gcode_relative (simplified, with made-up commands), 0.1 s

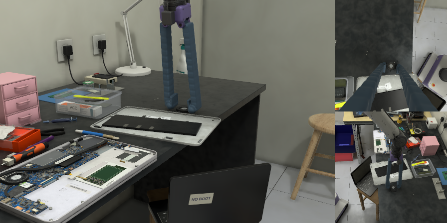R 350 -733 29, -15 -8 -98, -47 88 0, 54. Camera 947 234 363, -47 -83 -30, -87 49 0

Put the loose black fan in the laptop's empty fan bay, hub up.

G4 P0
